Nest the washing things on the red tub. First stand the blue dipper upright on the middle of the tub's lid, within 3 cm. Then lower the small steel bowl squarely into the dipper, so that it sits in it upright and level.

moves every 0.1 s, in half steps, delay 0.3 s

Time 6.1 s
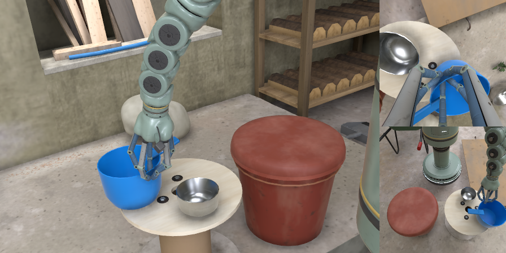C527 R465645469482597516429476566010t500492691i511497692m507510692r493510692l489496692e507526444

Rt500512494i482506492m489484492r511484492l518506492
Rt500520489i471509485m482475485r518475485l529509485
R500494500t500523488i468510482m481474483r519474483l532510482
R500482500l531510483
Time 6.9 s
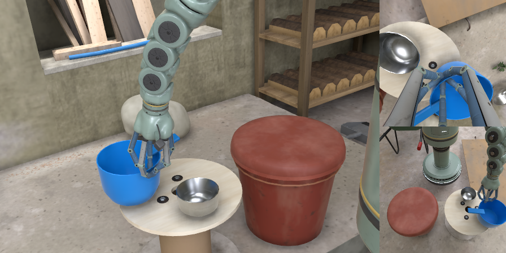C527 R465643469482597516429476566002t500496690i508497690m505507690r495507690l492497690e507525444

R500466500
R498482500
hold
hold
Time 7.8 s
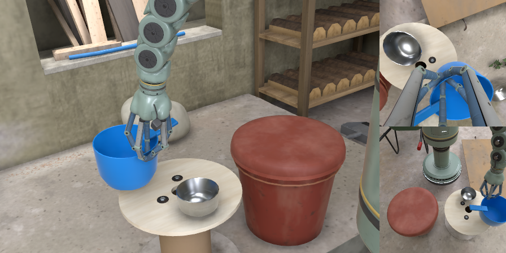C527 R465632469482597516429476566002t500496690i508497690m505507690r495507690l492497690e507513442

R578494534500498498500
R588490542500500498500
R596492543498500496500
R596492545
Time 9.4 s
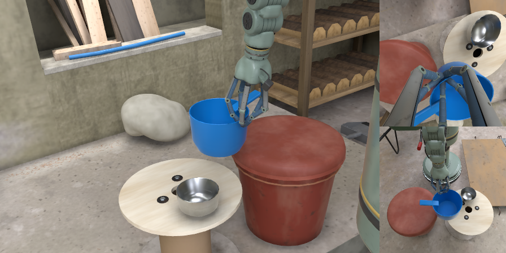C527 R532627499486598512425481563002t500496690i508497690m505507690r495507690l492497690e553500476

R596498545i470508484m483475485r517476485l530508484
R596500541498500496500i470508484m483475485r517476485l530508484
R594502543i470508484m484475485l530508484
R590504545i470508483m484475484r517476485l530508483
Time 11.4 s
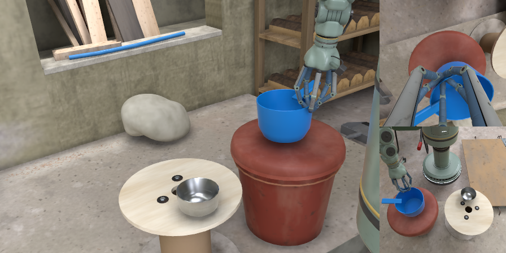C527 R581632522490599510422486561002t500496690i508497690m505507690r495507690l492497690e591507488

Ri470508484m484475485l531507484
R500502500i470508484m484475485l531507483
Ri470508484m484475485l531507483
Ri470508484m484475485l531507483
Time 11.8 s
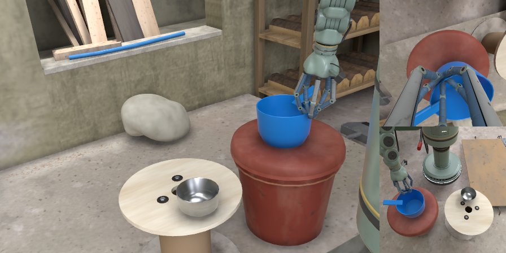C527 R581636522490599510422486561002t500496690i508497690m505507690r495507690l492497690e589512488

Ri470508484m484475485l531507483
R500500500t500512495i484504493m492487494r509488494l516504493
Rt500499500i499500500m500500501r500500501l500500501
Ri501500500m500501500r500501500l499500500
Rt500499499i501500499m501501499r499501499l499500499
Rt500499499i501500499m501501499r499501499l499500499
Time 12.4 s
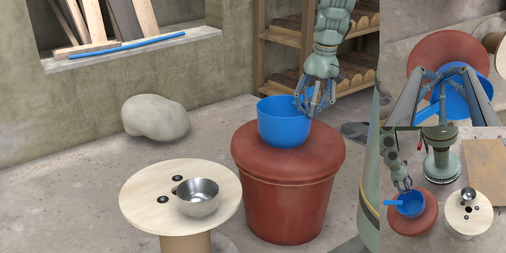C527 R581636522490599510422485561003t500496690i508497690m505507690r495507690l492497690e589512488

Rt500498500i502499500m501502500r499502500l498499500
Rt500490500i509497500m506508500r494508500l492497500
Rt500484501i516495500m510514500r490514500l484495500
Rt500483501i516495501m510514501r490514501l485495501
Rt500489501i508497501m505507501r495507501l492497501
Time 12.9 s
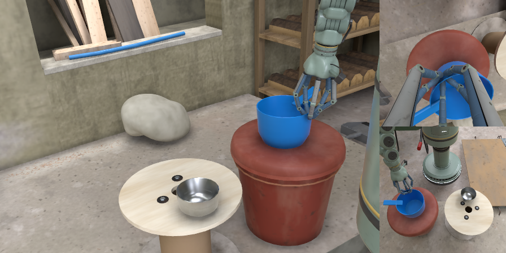C527 R581636522490599511422485561011t500492690i512496691m508511691r493510691l488496691e589512488

Rt500495500m501501500
Rm499499500r501499500
hold
hold
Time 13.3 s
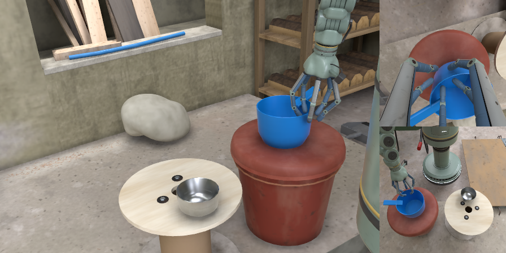C527 R581636522490599511422485561046t500472692i528491691m518524691r482524691l473491692e589512488

R500488500
R500474500
R500456500
R498444496
R487434489
R471436477498502500500
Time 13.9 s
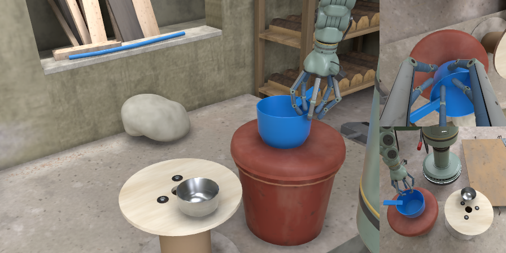C527 R581634522490599511422485561045t500472691i528491691m517523691r483523691l472491692e590510488

R448462453496504500500
R431488438498508500500
R420508428496514500500
R420512426496520500500
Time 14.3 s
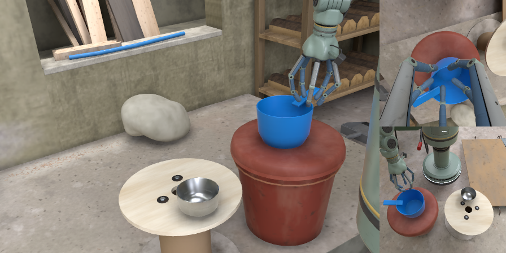C527 R578621519490599511423485562045t500472691i528491691m517523691r483523691l472491692e591497486

R419516430496522500500
R422518426494524500500
R419520432494526502500
R422522428494528500500
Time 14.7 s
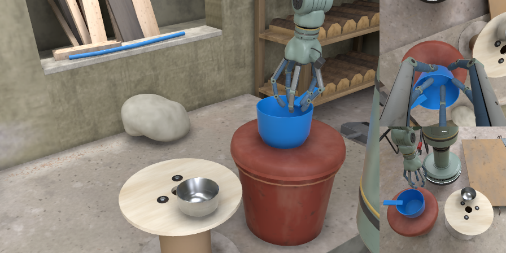C527 R563621506492599511429487569045t500472691i528491691m517523691r483523691l472491692e576493482

R422522428494528500500
R421522430494528500500
R421522432494528500500
R421524432494528500500
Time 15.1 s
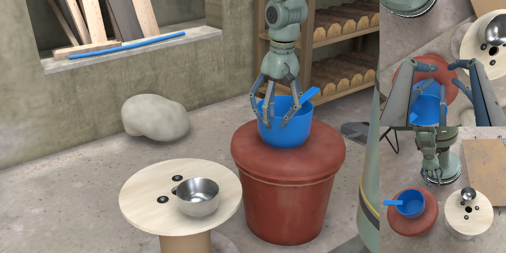C527 R546625490495600508443490582045t500472691i528491691m517523691r483523691l472491692e556495474

R421524430494528500500
R423526430494528500500
R423528432494528500500
R423530434496526502500
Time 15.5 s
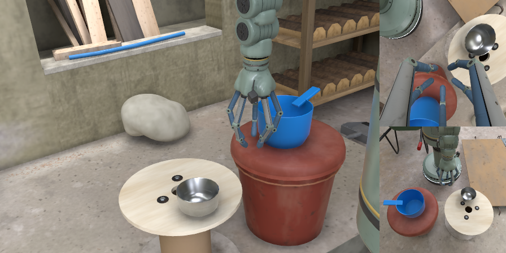C527 R530630476498600506461494592045t500472691i528491691m517523691r483523691l472491692e536499462

R421530436496524502500
R425532434496520500500
R427534438496516502500
R437534445496512502500
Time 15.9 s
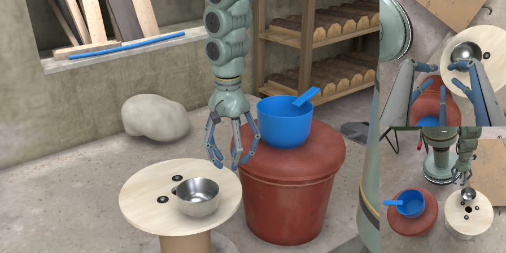C527 R514636461500600503480497598045t500472691i528491691m517523691r483523691l472491692e521506448

R452530464
R471528477498502502500
R482516491
hold
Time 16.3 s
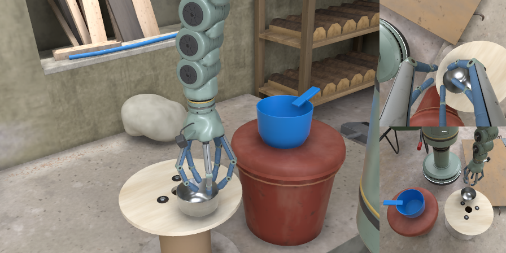C527 R499642447501600501493499600045t500472691i528491691m517523691r483523691l472491692e513514438

hold
hold
hold
Rt500499500r499501500
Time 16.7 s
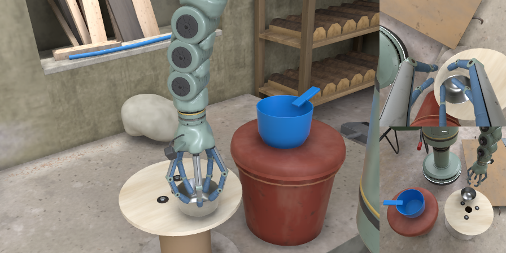C527 R495646444500600500494500600045t500472691i528491691m517523691r483523691l472491692e511518437

Rt500485503i514495502m509512502r491512502l486495502
Rt500453503i545485502m528539502r472539502l455485502
Rt500426491i574476491m546563491r454563491l426476491
Rt500428479i574476480m546563480r454563480l426476480
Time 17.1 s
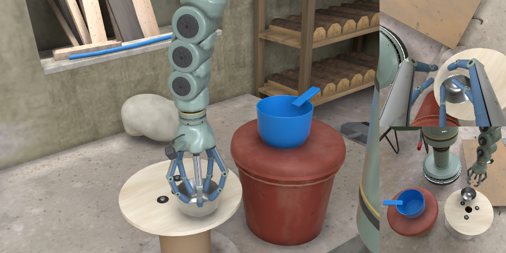C527 R495646444500600500494500600047t500470692i528491692m517524691r482524692l472491692e511518437

Rt500454480i547485481m529540481r471540481l453485481
Rt500480489
hold
Rt500495495
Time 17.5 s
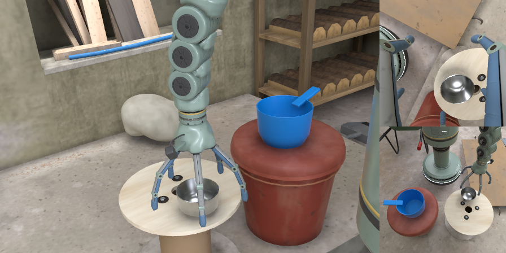C527 R495646444500600500494500600183t500386679i611464681m569595680r431595681l389464681e511518437

Rt500499498
R500502500
R500512500
R502524500
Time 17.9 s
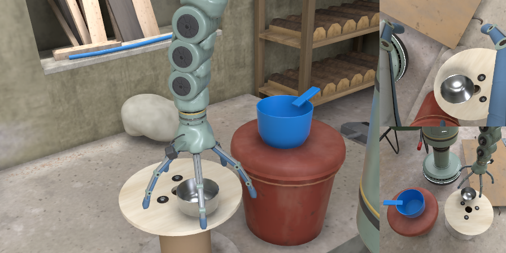C527 R495646444500600500494500600183t500374672i621461674m575603674r425604674l379461675e511518437

R502538500
R502544500
R500540500
R498532500502500502500
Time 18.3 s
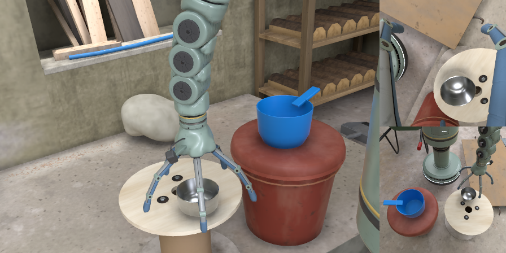C527 R496649444500600500494500600183t500373672i621461674m575603674r425604674l379461675e511520438

R500528500
R500524498
hold
R502504500
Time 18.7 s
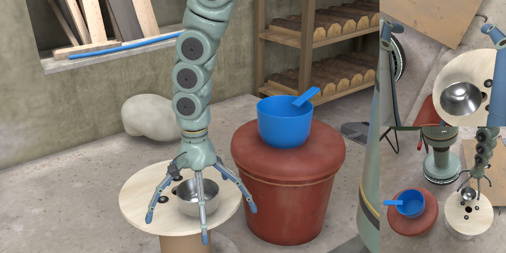C527 R496657444500600500494500600183t500373672i621461674m575603674r425604674l379461675e511528439

hold
hold
hold
Rt500506505i494502503m496495503r504495502l506502502
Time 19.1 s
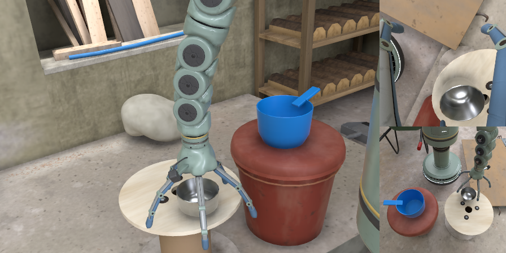C527 R496660444500600500494500600183t500373672i621461674m575603674r425604674l379461675e511531439

Rt500511510i488504507m493490507r507490507l511504506
Rt500512510i488504508m493490508r507490508l511504508
Rt500511508i490503507m494491507r507491508l511504508
Rt500510507i489504508m493490508r507490508l512504508
Rt500509506i489504508m493490508r507490508l512504508
Rt500508505i489504506m494491506r507491506l510503506
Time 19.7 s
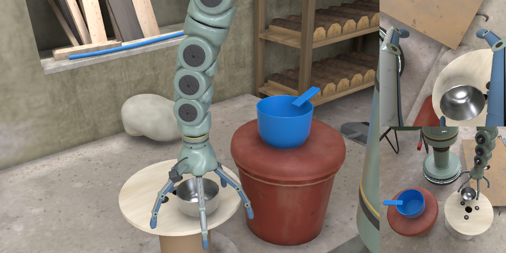C527 R496660444500600500494500600183t500384681i611464681m569595681r431595681l388464680e511531439

Rt500508503i488504503m493491503r507490503l510503503
Rt500508502i490503501m494492501r506492501l509503501
Rt500507500m499499500r500499500
Rt500505500m501501501
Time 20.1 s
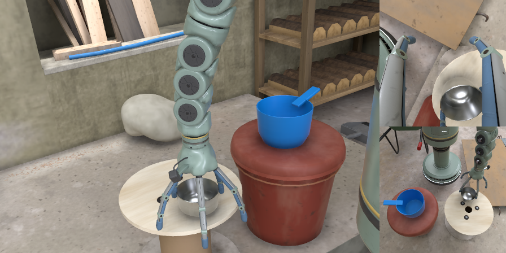C527 R496660444500600500494500600183t500396689i598468690m560583690r440583690l403468690e511531439

Rt500495499i495502501m495493502r505493502l505501501
Rt500502502i482506504m486481505r514481505l517506504
Rt500514505i470510505m478470506r521471506l530510505
Rt500518504i472509503m478469505r522469505l528509503
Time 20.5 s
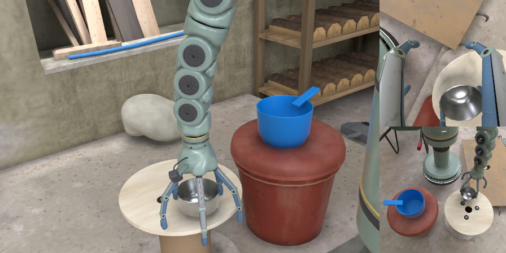C527 R496660444500600500494500600182t500406691i588472691m558580691r442579691l412471691e511531439

Rt500494497i519494496m499499500r501499500l482494496
Rt500490496l472491495
hold
R500492500
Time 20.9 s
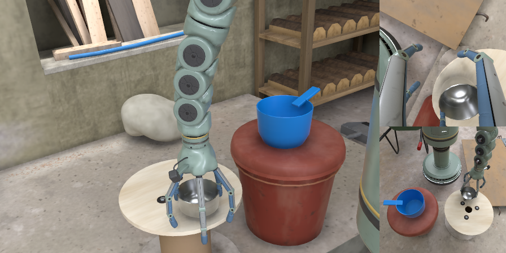C527 R496660444500600500494500600167t500417695i559481696m554575692r446575692l440481696e511531439

R500480500m497496501r503496501
R500458500
R498434500m496495501r503495501
R498424500m496495502
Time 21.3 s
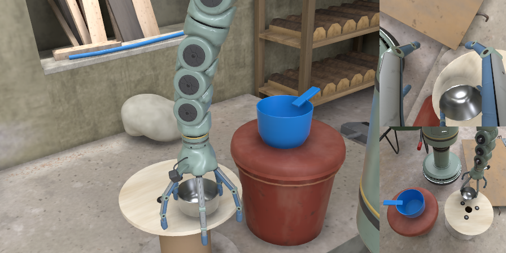C527 R496659444500600500494500600177t500407691i588472691m556577691r444577691l413472691e511531439

R500430502m496494502r504495502
R502452500r504494502
R498476500m495494502
Rr505493502
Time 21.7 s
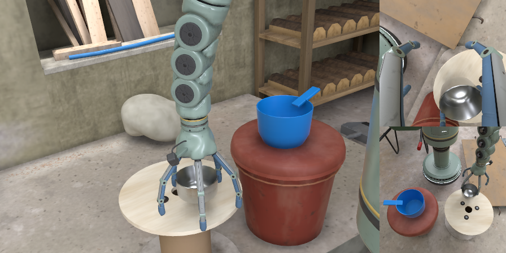C527 R495647444499600501494499600176t500407691i588471691m556577690r444577690l413472691e511519437

Rm495493503r505493503
Rr505493503
R500498504m494492503r505493503
R509492514500502500500r506492503
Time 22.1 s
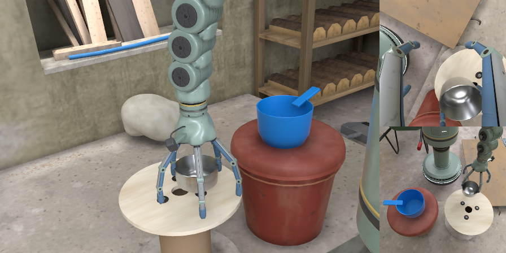C527 R496641444500600500494500600176t500407691i588471691m556577690r444577690l413472691e511513435

R521484527500504500500
R538472548500510500500m494491502
R549462565502514500500r506491502
R558456575502518500500m493491503r507491503
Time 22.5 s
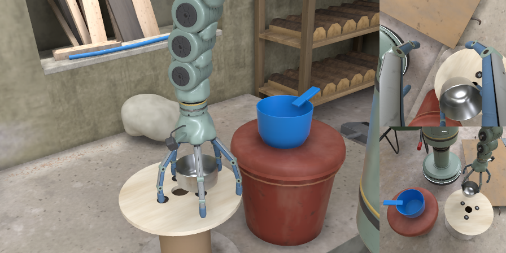C527 R496641445500600500494500600176t500407691i588471691m556576691r444576691l413472691e512512436

R560456577500520498500
R564458579500522498500m493490503r507490503
R564458581500522498500
R564458579502524498500
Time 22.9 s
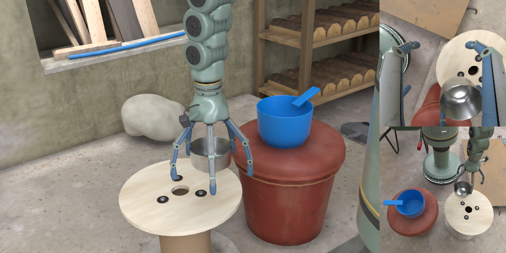C527 R505634457499600500504500600175t500407691i588471691m555576691r445576691l413472691e518505445

R564460581502524498500m492489503
R564462579500524498500r508489503
R564462581500524498500
R564464583502524498500
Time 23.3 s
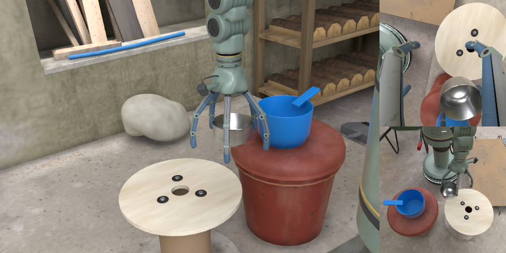C527 R519625474499600500520501598175t500407691i588471691m555576691r445576691l413472691e530497459

R564466585502522498500m492488504r508489503
R564470585502522500500r508488503
R564476583502520500500
R562488579500516500500m491487504
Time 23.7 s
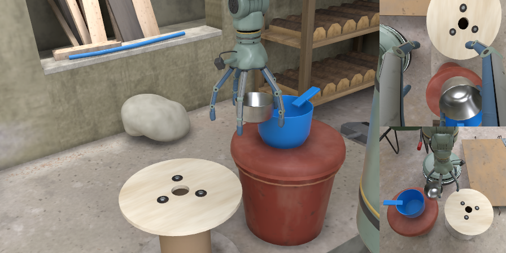C527 R532617491500600500537501593175t500407691i588471691m555576691r445576691l413472691e543492470

R554500575502512498500
R540516548r509488503
R521524525502502500500
R507518510m490486503
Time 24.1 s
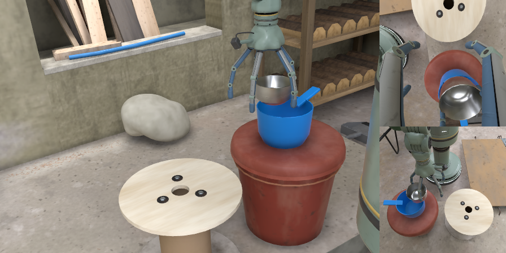C527 R546612509499600500550501587175t500407691i588471691m555576691r445575691l413472691e558491481

Rm490486504
Rr509487504
Rm490486504
hold
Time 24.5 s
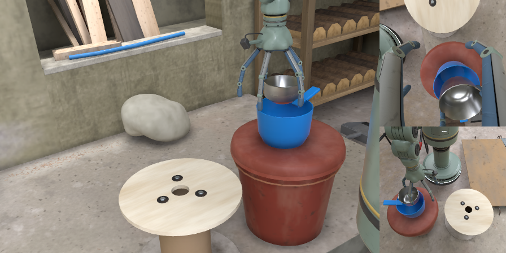C527 R552616516499600499553501585174t500407691i588471691m555576691r445575691l413472691e563496486

Rr510486504
R498502500
R498520500
R498542498r511485504
R498560498m489485504
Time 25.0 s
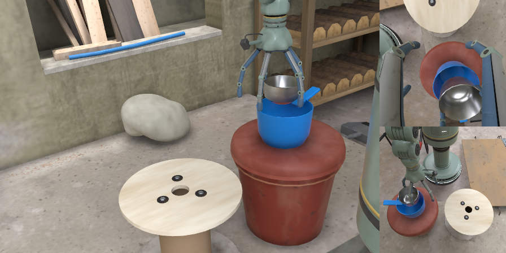C527 R552616516500600500552500585174t500407691i588471691m555575691r445576691l413472691e563496486

R500566498
R502570500
R502572498r511484505
R500564500
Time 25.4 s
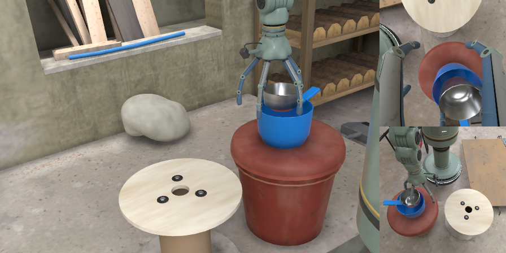C527 R551624516500600500552500585174t500407691i588471691m555575691r445576691l413472691e563503487

R500556500
R506546502r512484504
R512536505m489484504
R512528507
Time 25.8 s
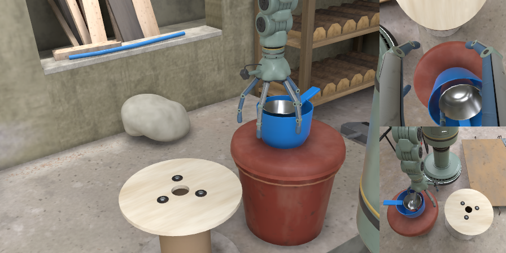C527 R551638516500600499552501585174t500407691i588471691m555575691r445576691l413472691e564516489

R508522508
R504518504m488484504r512483504
R502514498
hold
